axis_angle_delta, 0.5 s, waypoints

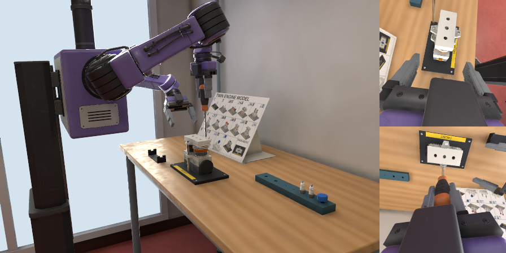R 465 -21 303, 1 -1 -100, -29 96 -1, 29. L 430 101 186, -1 -71 -71, -100 2 0, 94. Base. Camera -106 -1070 416, 43 88 -19, 90 -44 -4

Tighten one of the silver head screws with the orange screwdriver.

right position: -0.1 0.1 -0.9; rotation: 0.84 0.53 0.12 0.5; gripper: 0.1
left position: 0.0 0.0 0.0
base: 0.0 0.0 0.0
